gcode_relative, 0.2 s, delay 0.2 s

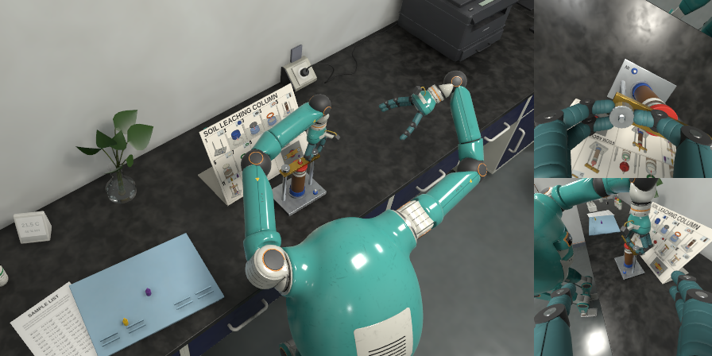R 417 -379 1145, 9 83 -55, 100 -8 4, 126, tips 0 -75 146, 12 74 147, -12 74 147. L 500 -130 1002, 1 0 -100, -60 80 -1, 20, tips 0 20 128, 12 -18 130, -12 -18 130. Base. Camera -676 599 2467, 59 -28 -76, -40 -92 2

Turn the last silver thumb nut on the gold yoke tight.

T2 G91 G1 X-0.6 Y0.1 Z-0.3 A0.0 B0.0 C17.6 S29.3
T2 M100 (thumb) 0.0 3.1 0.2
T2 M100 (index) 0.0 -3.8 0.0
T2 M100 (middle) 0.0 -3.6 0.1
